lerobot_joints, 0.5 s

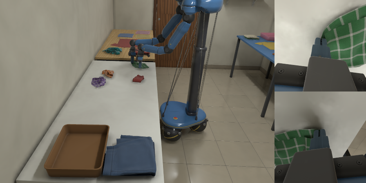R joints -4 27 60 0 -86 -19, 600 -176 32, 3 1 -100, 40 -92 0, 2. L joints -30 21 69 -1 -90 22, 508 -26 30, 3 0 -100, -14 -99 -1, 2. Torso joints 746. Base. Camera 514 2390 950, 1 -89 -45, -100 -2 2
{"right_j1.pos": -4.2, "right_j2.pos": 27.3, "right_j3.pos": 60.5, "right_j4.pos": 0.4, "right_j5.pos": -86.2, "right_j6.pos": -19.4, "right_grip.pos": 2, "left_j1.pos": -30.0, "left_j2.pos": 21.5, "left_j3.pos": 69.3, "left_j4.pos": -1.0, "left_j5.pos": -89.5, "left_j6.pos": 22.0, "left_grip.pos": 2, "t1.pos": 746.5, "forward.pos": 0.0, "left.pos": 0.0, "turn_left.pos": 0.0}

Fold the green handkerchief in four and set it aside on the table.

{"right_j1.pos": -3.4, "right_j2.pos": 22.2, "right_j3.pos": 79.0, "right_j4.pos": 1.9, "right_j5.pos": -95.2, "right_j6.pos": -18.2, "right_grip.pos": 0, "left_j1.pos": -31.6, "left_j2.pos": 18.8, "left_j3.pos": 82.3, "left_j4.pos": -4.4, "left_j5.pos": -97.5, "left_j6.pos": 21.2, "left_grip.pos": 1, "t1.pos": 746.7, "forward.pos": -0.1, "left.pos": 0.0, "turn_left.pos": 0.0}
